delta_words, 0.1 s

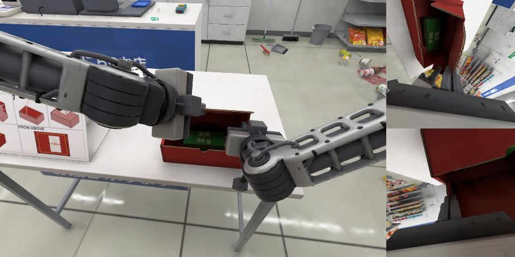R 136 337 342, 10 40 91, -99 -3 12, 2. L 13 253 312, 49 60 63, 7 -75 66, 2. Base. Head 6 45. Camera 1262, 0 71 71, 100 0 0

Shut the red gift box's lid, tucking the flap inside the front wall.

R tipaway 0 open 20 L down 1 tipaway 0 close 2 B500500500 E500500
